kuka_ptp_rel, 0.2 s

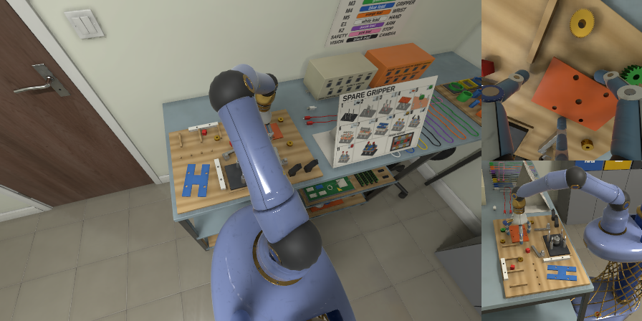R joints -17 55 -46 90 49 58 44, 564 -102 32, 0 7 -100, -1 -100 -7, 112, tips 0 -64 147, 55 32 147, -55 32 147. Torso joints 517. Base. Head -15 57. Camera 7 132 727, 52 -14 -84, -27 -96 0

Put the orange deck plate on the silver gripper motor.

PTP_REL {A1 0.42, A2 0.65, A3 0.44, A4 -0.29, A5 0.30, A6 -0.37, A7 -0.19}
